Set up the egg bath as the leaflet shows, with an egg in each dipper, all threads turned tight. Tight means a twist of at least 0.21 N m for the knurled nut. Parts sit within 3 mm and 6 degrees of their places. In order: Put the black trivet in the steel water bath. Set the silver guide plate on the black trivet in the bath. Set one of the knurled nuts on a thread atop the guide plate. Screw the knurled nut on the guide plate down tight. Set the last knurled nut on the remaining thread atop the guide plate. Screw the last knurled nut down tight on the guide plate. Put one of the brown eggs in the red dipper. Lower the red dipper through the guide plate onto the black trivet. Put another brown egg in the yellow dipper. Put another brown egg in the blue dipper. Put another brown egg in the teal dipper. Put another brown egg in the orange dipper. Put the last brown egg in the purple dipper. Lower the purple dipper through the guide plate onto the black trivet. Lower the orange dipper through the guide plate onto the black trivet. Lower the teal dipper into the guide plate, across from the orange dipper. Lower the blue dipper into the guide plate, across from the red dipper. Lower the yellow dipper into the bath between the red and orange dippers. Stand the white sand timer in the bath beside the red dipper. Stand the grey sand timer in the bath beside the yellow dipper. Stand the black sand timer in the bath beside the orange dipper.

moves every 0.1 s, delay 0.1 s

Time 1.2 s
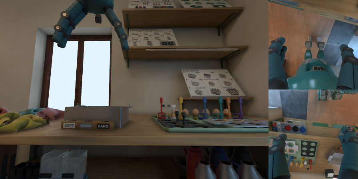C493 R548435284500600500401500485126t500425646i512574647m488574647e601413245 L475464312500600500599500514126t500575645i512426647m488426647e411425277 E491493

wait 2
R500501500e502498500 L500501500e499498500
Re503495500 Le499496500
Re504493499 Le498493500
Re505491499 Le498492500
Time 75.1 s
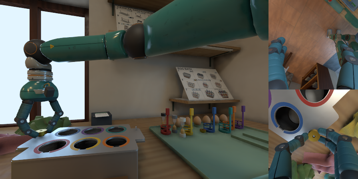C500 R428530335500600500436500423021t500481645i512519646m488518647e503467330 L392498168500600500570500572126t500575645i512426647m488426647e430461107 E454500

R500501499500552501500
R500500500500533500500t500505498m500495498
R500500500500512500500
Rt500504499i500498500m500496499
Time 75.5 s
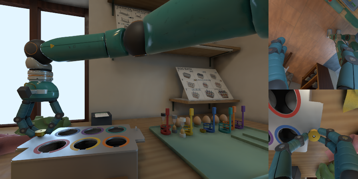C500 R428530335500600500404500472021t500481645i512519646m488518647e503465330 L392498168500600500570500572126t500575645i512426647m488426647e430461107 E454500

R500500500500500500500t500503499m500497500
Rt500504498m500496499
Rt500503499i500498499m500497499
R500501500500499500500t500501500i500499500m500499500
R500501500500498500500t500499500i500501500m500501500
R500500500500498500500t500498500i500503500m500502500
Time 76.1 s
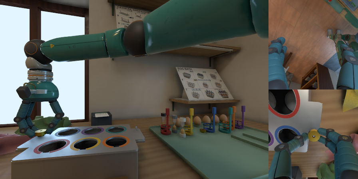C500 R428530335500600500404500472022t500480645i512519646m488518647e503465330 L392498168500600500570500572126t500575645i512426647m488426647e430461107 E454500

R500501500500494500500t500497500i500504500m500504500
R500501500500477500500t500496500i500505500m500505500
R500500500500458500500t500495500i500505500m500507500
R500499501500449499500t500496500m500505500
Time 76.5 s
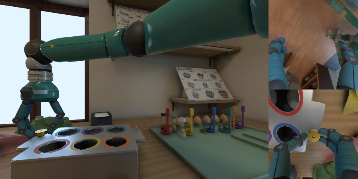C500 R428530334500600500410500457028t500477645i512522646m488522647e503466330 L392498168500600500570500572126t500575645i512426647m488426647e430461107 E454500

R500500501500446499500t500497500
R499500500500446500500
R499500500499446500500i500501500
R499500500499447500500
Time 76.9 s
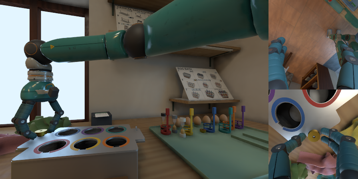C500 R428530335500600500465500406036t500473645i512526646m488527647e503467330 L392498168500600500570500572126t500575645i512426647m488426647e430461107 E454500

R499500500500447500500
R500500500500446500500
R500500499500446499500
R500501499500447499500
